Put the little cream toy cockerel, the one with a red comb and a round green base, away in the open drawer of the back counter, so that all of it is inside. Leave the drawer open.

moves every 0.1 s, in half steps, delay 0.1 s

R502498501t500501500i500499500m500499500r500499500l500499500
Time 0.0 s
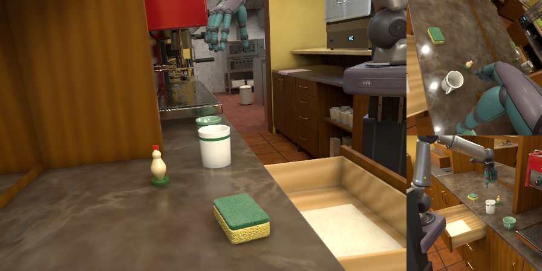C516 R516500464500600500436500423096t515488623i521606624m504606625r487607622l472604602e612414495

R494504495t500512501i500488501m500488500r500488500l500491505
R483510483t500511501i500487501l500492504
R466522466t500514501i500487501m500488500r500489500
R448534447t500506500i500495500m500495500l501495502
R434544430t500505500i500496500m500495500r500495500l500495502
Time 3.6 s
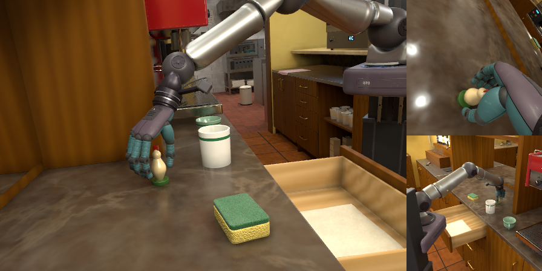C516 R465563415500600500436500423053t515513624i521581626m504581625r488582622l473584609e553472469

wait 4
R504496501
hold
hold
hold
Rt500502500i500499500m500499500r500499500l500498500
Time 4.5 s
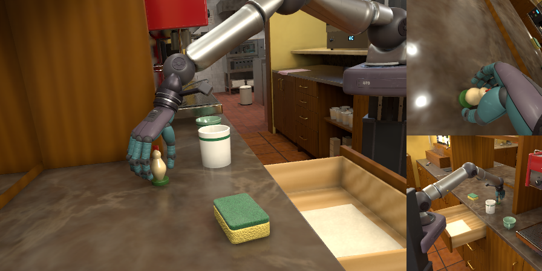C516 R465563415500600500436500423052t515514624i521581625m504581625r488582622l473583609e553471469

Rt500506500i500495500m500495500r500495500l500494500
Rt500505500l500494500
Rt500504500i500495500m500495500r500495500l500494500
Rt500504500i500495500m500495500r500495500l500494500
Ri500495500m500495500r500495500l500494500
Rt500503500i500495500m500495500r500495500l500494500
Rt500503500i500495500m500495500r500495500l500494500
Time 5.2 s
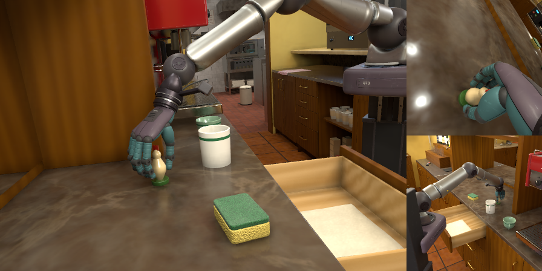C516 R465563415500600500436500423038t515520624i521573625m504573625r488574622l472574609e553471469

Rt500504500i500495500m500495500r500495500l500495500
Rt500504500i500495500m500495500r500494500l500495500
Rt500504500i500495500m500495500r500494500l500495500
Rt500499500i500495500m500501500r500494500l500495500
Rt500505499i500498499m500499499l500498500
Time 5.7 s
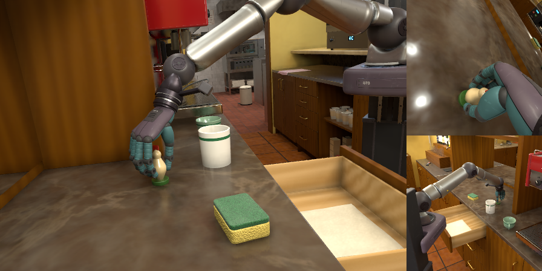C516 R465563415500600500436500423028t515522625i521566626m504567626r488565622l472564609e553471469

Rt501513497i500496498m500498498
Rt501517496i500495498m500496499
R503488503t501512497
R503474503t500510498m500495499r500499500
R504452501i499493498
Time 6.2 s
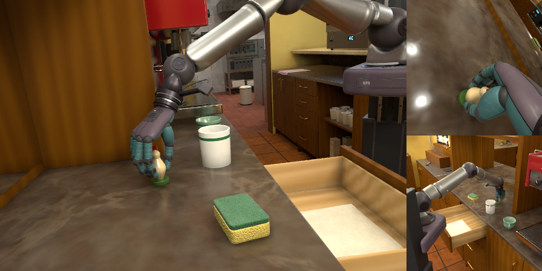C516 R465563415500600500436500423026t516526624i521566625m504568625r488562622l472563609e554471469

R509432502
R515412505t500510498
R523396510t500513497i500492498m501494498
R531396513t501514497
R538406514t501515496i500491498
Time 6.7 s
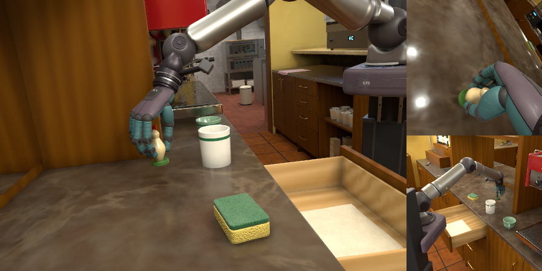C516 R468547416500600500436500423026t515526624i521565625m504567625r488561622l472563609e559458471

R536426513t501516496m500493498r500499500l500499500
R532446512i499490498
R522466508
hold
R506490502
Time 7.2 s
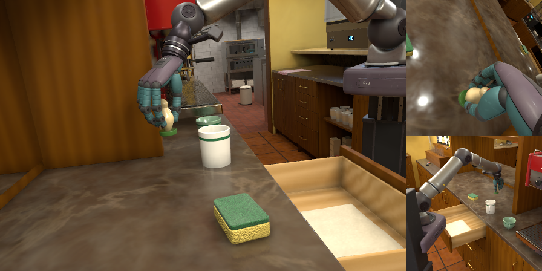C516 R473535418500600500436500423025t515526624i521565626m504567626r488560622l472562609e564449473

hold
hold
hold
R519498508
R539498515
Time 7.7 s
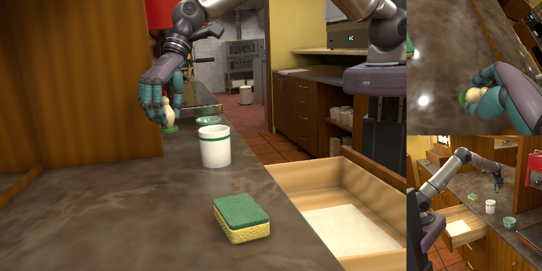C516 R474534419500600500436500423025t515526624i521565626m504567626r488560622l472562609e565448473

R569496527499502502500e543444518
R595494537499504502500e556428527
R615494543500506500500
R629496550500506500500
R636498550501506498500
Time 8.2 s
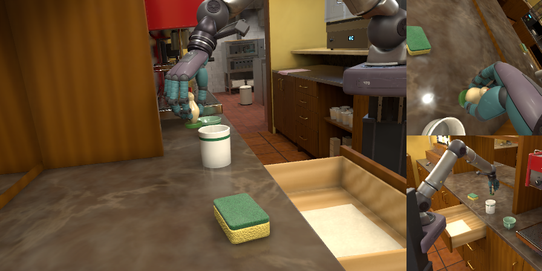C516 R490534424500600500434499425025t515526624i521565626m504567626r488560622l472562609e573437478

R637500552501506498500
R637504552501506498500
R637506552501508498500
R636510553500508500500
R636514553500508500500
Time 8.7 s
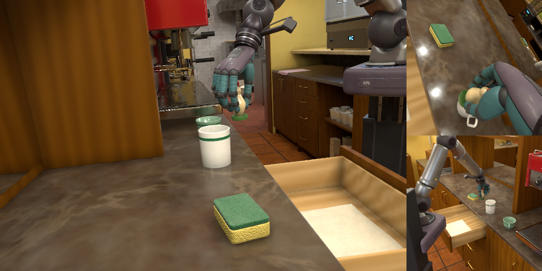C516 R517534435500600500431500428025t515526624i521565626m504567626r488560622l472562609e589423488

R632530552501508498500
R624548548501508498500
R605576543501506498500
R588598536501506498500
R563616525498506499500
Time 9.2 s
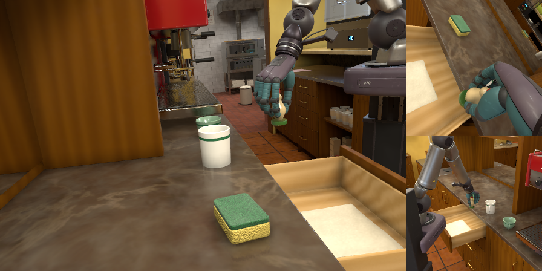C516 R542544444500600500427500432025t515526624i521565626m504567626r488560622l472562609e596420502

R545626515498506499500e360628590
R529634509
R519638506500504500500
R510642503
R506640500e405672524
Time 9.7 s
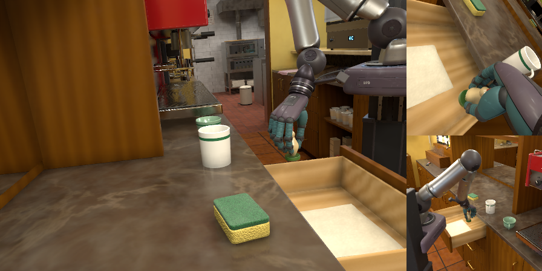C516 R550573447500600500424500435025t515526624i521565626m504567626r488560622l472562609e565451521

R506634500
R504622501
R504598501
R503574500
R503550500
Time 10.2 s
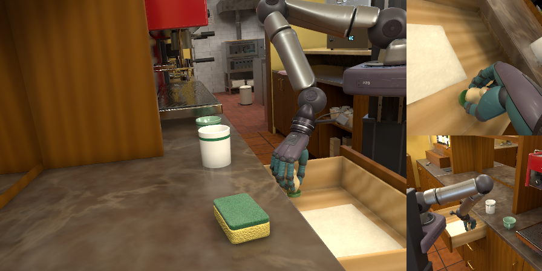C516 R550597447500600500424500435025t515526624i521565626m504567626r488560622l472562609e554479523

R502534501e494544508
R502518501t500513497i499491497e498528509
Rt500515497i499490497m501492497e500516506
R502502501
Rt501516496i500491497
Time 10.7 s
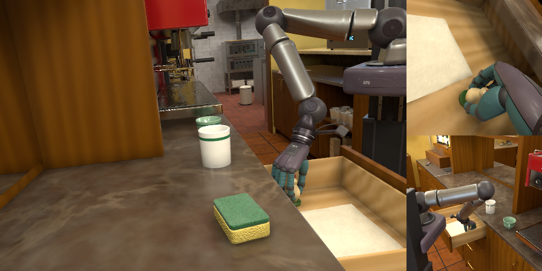C516 R550601447500600500424500435025t515525624i521564625m504566625r488560622l472562609e553484524

Rm500494498
hold
Rt500508498i499496499m500497499
R502498501t500499500i499500500m501500500
R502496501t500498500i500502500m500502500r500502500l500502500
Rt500496500i500504500m500504500r500505500l500505500
Rt500491500i500512500m500510500r500511500l500513501
R501496498t500479500i500524500m500522500r500523500l500526500
R503490497t500482500m500518500r500521501l500523499
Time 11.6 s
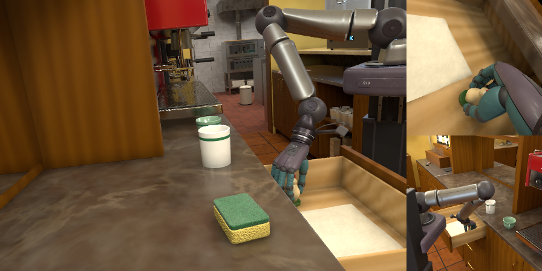C516 R550601447500600500424500435035t515520624i521570625m504571625r488565622l472568609e553484524

R504478498t500489500m500512500r500514500l501514498
R508456497i500503500r500509499l501504498
R510434495r500506499l500503499
R512412492
R513394490e536388486
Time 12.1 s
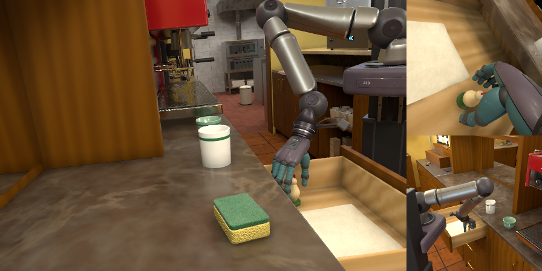C516 R551595446500600500424500435072t515503625i521590625m504590626r488589622l473590609e554478523

R515382489
R516376490
R515380492
R515390492
R514410493e579398478
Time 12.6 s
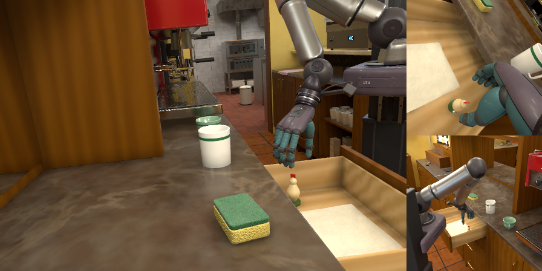C516 R553570444500600500424500435072t515503625i521590626m504590626r488591622l472592608e568446517

R511432493e565426485
R505456497e545454491
R504476498e524474494
R503490500e510490498
Re503498500
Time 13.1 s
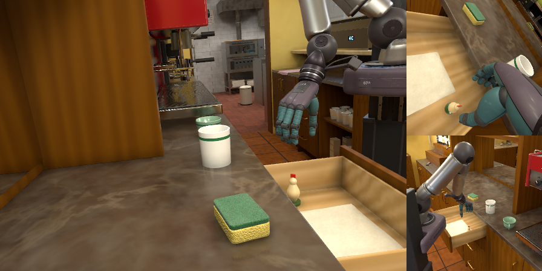C516 R555559443500600500424500435072t515503625i521590626m504590626r488591622l472592608e577436515

hold
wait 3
R499500502
hold
hold
R502500501
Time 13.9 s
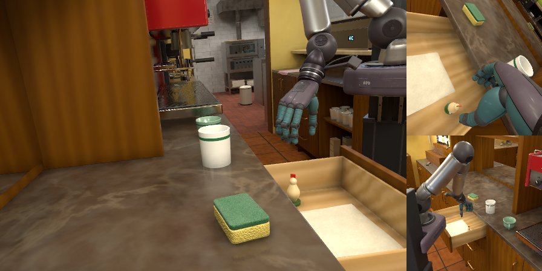C516 R554559443500600500424500435072t515503625i521590626m504590626r488591622l472592608e577436515

hold
hold
hold
hold
hold
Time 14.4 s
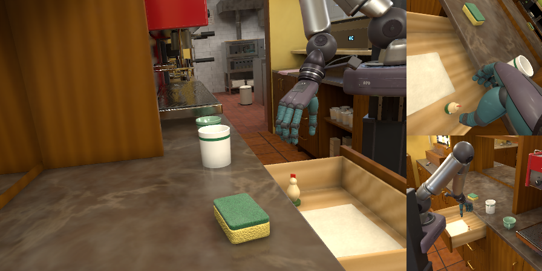C516 R554559443500600500424500435072t515503625i521590626m504590626r488591622l472592608e577436515

hold
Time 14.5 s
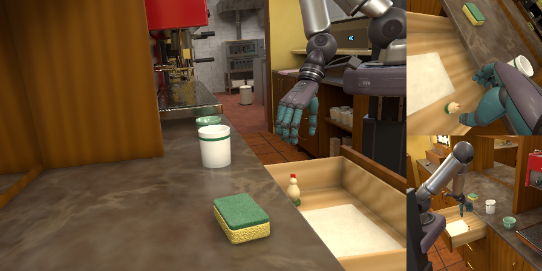C516 R554559443500600500424500435072t515503625i521590626m504590626r488591622l472592608e577436515

hold
hold
hold
hold
hold
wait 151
done
